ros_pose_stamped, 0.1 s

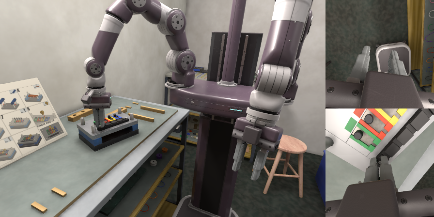R 339 -411 111, -1 0 -100, -51 86 1, 7. L 424 134 149, 21 -6 -98, -32 -95 -1, 36. Base. Camera 880 113 462, -84 -39 -36, -43 90 3
right_pose: {position: {x: 0.3393, y: -0.4113, z: 0.1109}, orientation: {x: 0.265, y: -0.964, z: -0.002, w: 0.007}}
right_gripper: {position: 0.0075}
left_pose: {position: {x: 0.4237, y: 0.1341, z: 0.1486}, orientation: {x: 0.981, y: -0.160, z: 0.109, w: 0.014}}
left_gripper: {position: 0.0364}
base: {forward: 0.0000, left: 0.0000, turn_left: 0.000}

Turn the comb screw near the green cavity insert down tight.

right_pose: {position: {x: 0.3392, y: -0.4113, z: 0.1103}, orientation: {x: 0.242, y: -0.970, z: -0.003, w: 0.007}}
right_gripper: {position: 0.0003}
left_pose: {position: {x: 0.4235, y: 0.1343, z: 0.1486}, orientation: {x: 0.981, y: -0.159, z: 0.109, w: 0.015}}
